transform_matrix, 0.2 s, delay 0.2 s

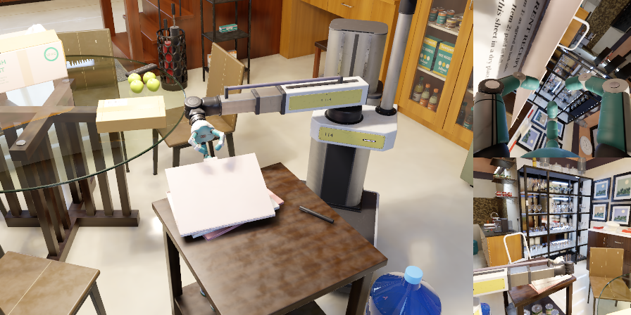R 568 -419 182, 79 55 -25, 21 14 97, 44, tips 0 -30 133, 26 15 132, -26 15 132. Camera 1833 42 1058, -80 -23 -55, -28 96 1
matrix: -0.571 0.208 0.794 0.568 0.821 0.143 0.553 -0.419 0.002 0.968 -0.252 0.182; gripper: 0.044; thumb: 0.000 -0.030 0.133; index: 0.026 0.015 0.132; middle: -0.026 0.015 0.132

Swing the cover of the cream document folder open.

matrix: -0.572 0.289 0.768 0.601 0.820 0.201 0.535 -0.395 0.000 0.936 -0.352 0.158; thumb: 0.000 -0.030 0.132; index: 0.026 0.015 0.133; middle: -0.026 0.015 0.133
